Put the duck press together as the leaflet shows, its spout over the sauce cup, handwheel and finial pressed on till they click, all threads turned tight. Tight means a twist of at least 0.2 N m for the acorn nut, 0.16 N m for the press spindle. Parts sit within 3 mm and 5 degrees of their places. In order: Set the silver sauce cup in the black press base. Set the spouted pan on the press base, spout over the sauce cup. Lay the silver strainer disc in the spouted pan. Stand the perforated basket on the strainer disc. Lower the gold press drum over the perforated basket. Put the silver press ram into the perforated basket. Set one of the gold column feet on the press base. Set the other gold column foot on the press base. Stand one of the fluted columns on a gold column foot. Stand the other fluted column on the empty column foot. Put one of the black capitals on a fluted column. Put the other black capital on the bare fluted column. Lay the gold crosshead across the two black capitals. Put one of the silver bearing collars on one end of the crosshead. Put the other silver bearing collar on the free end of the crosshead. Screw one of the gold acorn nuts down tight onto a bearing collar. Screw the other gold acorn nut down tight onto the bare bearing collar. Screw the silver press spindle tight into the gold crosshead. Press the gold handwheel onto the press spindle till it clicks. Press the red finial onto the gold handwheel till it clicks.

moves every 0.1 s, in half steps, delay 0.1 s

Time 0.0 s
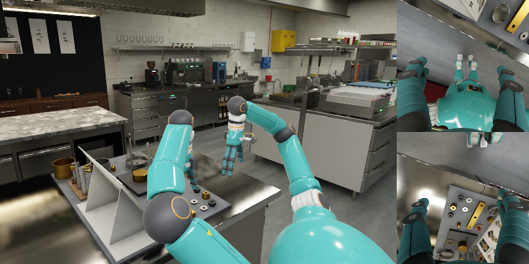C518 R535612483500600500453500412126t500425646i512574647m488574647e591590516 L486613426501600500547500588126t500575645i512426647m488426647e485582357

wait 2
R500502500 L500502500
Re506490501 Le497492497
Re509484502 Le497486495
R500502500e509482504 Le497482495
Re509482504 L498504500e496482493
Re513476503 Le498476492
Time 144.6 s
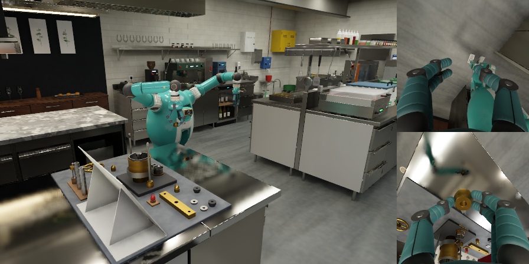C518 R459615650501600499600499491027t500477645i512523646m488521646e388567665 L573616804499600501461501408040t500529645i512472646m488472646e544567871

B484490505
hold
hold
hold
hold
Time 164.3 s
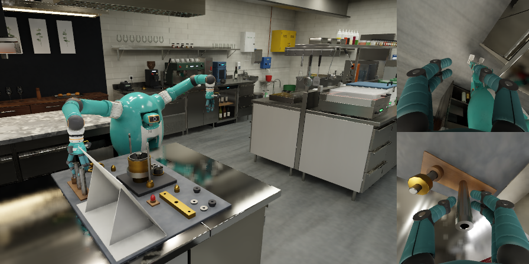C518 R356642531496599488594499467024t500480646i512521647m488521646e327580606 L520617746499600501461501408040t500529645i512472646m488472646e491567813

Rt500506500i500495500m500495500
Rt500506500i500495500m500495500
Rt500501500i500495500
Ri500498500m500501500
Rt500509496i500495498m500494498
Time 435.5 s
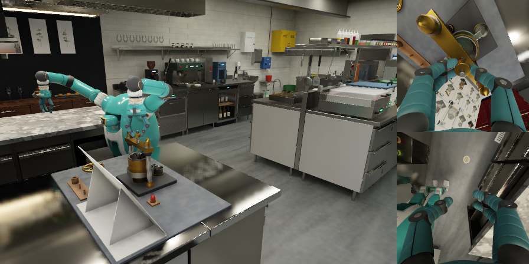C518 R237606696500600501410500543037t500472645i512526647m488527647e247564767 L427602548500600500598500481020t500520645i512483646m488482646e452561616

L500500498500604498500t500476489i500517493m500519493
L500500498500604498500t500474488i500519492m500521492
L500500498500604498500e495500497
L500500498500604500500
L498500498500604500500
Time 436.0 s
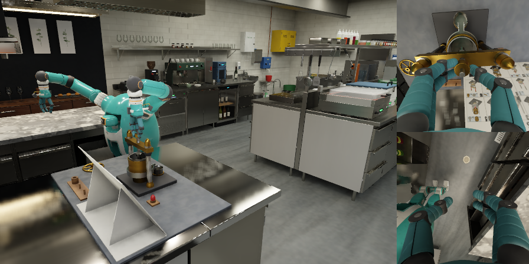C518 R237606696500600500410500543037t500472645i512526647m488527647e247565767 L427602547500600500539500408020t500519645i512483646m488482647e452563615

L498500498500604498500
L498500498500604498500e497498497
L498500498500604500500
L498500498500604500500
L498500500500604500500
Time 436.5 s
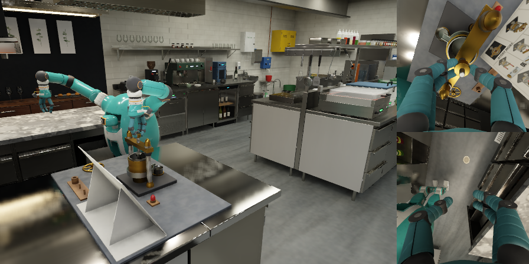C518 R237606696500600500410500543037t500472645i512526647m488527647e247564767 L427602547501600501446501416020t500519645i512483646m488482647e451563615

L498500500500604500500
L498500500500604500500e502498500
L498500500500604500500
L498500500500604500500
L498500500500604500500
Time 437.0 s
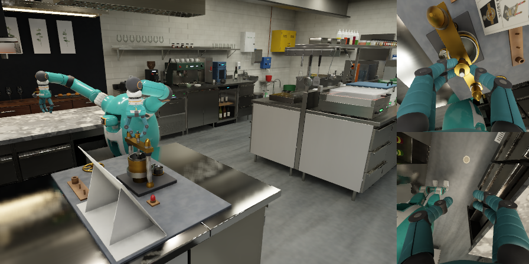C518 R237606696500600500410500543037t500472645i512526647m488527647e247564767 L427603547501600501400501497020t500519645i512483646m488482647e451564614

L498500500500604500500
L498500500500604500500e504500501
L500500502500604500500
L500500502500604500500
L500500500500604500500
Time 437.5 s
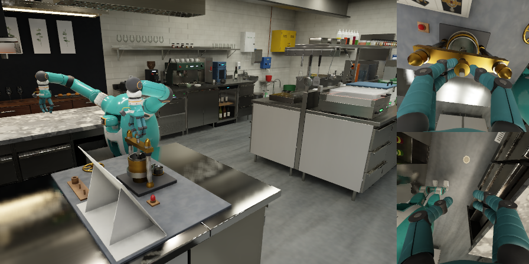C518 R237606695500600500410500543037t500472645i512526647m488527647e247565767 L427603548501600500449500586020t500519645i512483646m488482647e452565614

L500500500500604500500e504498501
L500500500500604500500
L500500500500596500500
L500500500500562500500
hold
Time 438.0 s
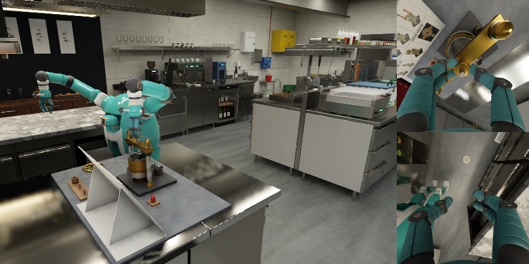C518 R237606695500600500410500543037t500472645i512526647m488527647e247564767 L427603548501600500521500598020t500519645i512483646m488482647e453566615

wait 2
Lt500487495i500510496m500511496
Lt500501500i500501500m500501500
Lt500501500i500499500m500499500
Lt500502500i500497500m500497500
Lt500503500i500496500m500496500
Lt500505500i500494500m500494500
hold
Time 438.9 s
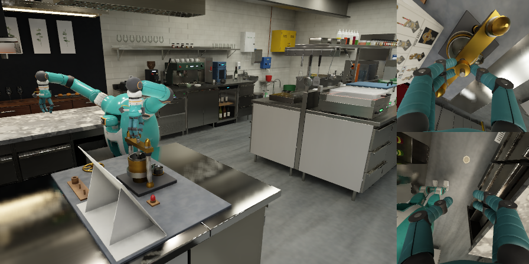C518 R237606696500600500410500543037t500472645i512526647m488527647e247564767 L427603548501600500522500598027t500523646i512479646m488478647e453566614

Lt500502500m500497500
hold
hold
L500500500500478500500
L500500500500440500500
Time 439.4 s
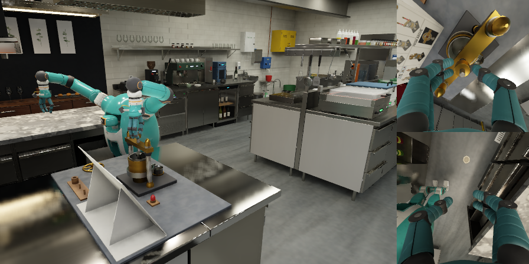C518 R237606695500600500410500543037t500472645i512526647m488527647e247564767 L427603548501600500516500599034t500526646i512475647m488475647e453566614

L498500500500414500500
L498500498500406500500e498492498
L500500498500404500500
L500500500500404502500
L500500500500404502500
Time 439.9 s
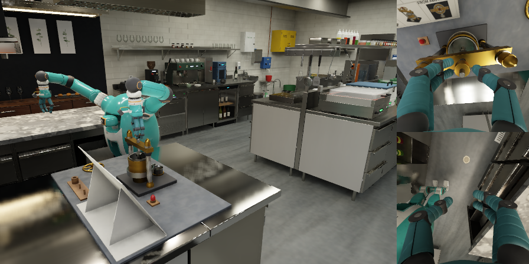C518 R237606696500600500410500543037t500472645i512526647m488527647e247565767 L427603548501600500436500577034t500526646i512475647m488475647e452565614

L500500498500402500500
L498500498500404500500e498492498
L498500500500404500500
L500498500500426500500
L500500500500464500500
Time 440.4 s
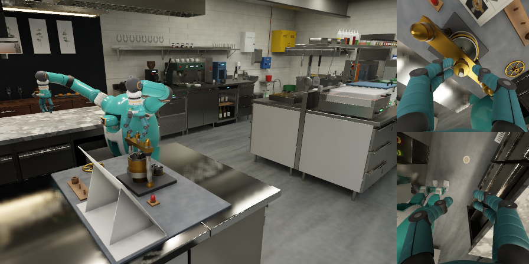C518 R237606696500600500410500543037t500472645i512526647m488527647e247564767 L427603548501600501400501503034t500526646i512475647m488475647e452564615

L500500500500490500500
hold
L500500500
Lt500495500i500505500m500506500
hold
Lt500495500i500505500m500506500
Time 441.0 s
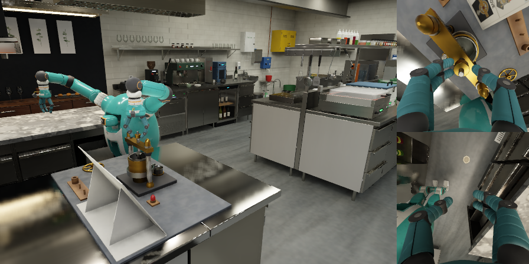C518 R237606695500600500410500543037t500472645i512526647m488527647e247564767 L427603548500600501400501498028t500523646i512478647m488478647e452564615

Lt500495500i500505500m500506500
Lt500495500i500501500m500501499
Lt500496499i500503499m500505498
Lt500486494i500511496m500513495
Lt500478489i500519492m500521492
Lt500475487i500521491m500523491
Li500521492
Lt500476488
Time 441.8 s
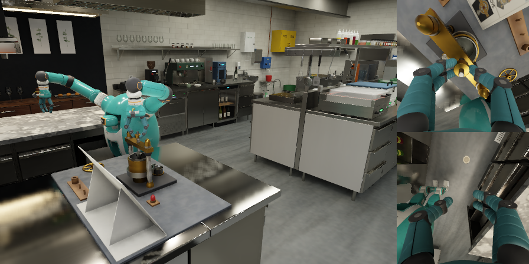C518 R237606695500600500410500543037t500472645i512526647m488527647e247564767 L427603548501600501400501499020t500518645i512481646m488481647e452564614

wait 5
L500498502
hold
hold
L500498502500542500500
L500498502500582500500
L500498502500596500500
L502498502500598500500e502498500
L502498502500598500500
